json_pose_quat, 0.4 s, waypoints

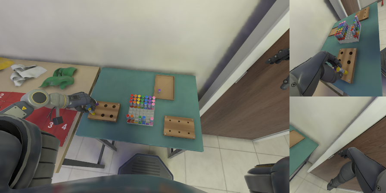R 452 -420 1211, 0 0 -100, 100 0 0, 96, tips 15 -12 123, 21 106 124, 4 106 125, -13 107 122, -28 104 102. L 344 326 951, 2 -2 -100, -67 74 -3, 12, tips 15 -32 125, 24 -60 125, 6 -58 126, -9 -40 66, -21 -39 59. Base. Head 7 59. Camera 100 7 1547, 51 6 -86, 12 -99 0
{"right": {"position": [0.452, -0.420, 1.211], "rotation": [0.002, -0.707, -0.707, 0.000], "gripper": 0.096, "thumb": [0.015, -0.012, 0.123], "index": [0.021, 0.106, 0.124], "middle": [0.004, 0.106, 0.125], "ring": [-0.013, 0.107, 0.122], "little": [-0.028, 0.104, 0.102]}, "left": {"position": [0.344, 0.326, 0.951], "rotation": [0.008, -0.358, 0.933, -0.012], "gripper": 0.012, "thumb": [0.015, -0.032, 0.125], "index": [0.024, -0.060, 0.125], "middle": [0.006, -0.058, 0.126], "ring": [-0.009, -0.040, 0.066], "little": [-0.021, -0.039, 0.059]}, "base": [0.000, 0.000, 0.000], "head": [0.118, 1.028]}

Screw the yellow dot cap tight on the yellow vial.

{"right": {"position": [0.451, -0.420, 1.211], "rotation": [0.001, -0.707, -0.707, 0.000]}, "left": {"position": [0.338, 0.338, 0.946], "rotation": [0.046, -0.094, 0.990, -0.091], "gripper": 0.000, "thumb": [0.017, -0.053, 0.117], "index": [0.023, -0.051, 0.122], "middle": [0.006, -0.049, 0.121], "ring": [-0.009, -0.040, 0.063], "little": [-0.021, -0.039, 0.056]}, "base": [0.000, 0.001, 0.001], "head": [0.104, 1.015]}
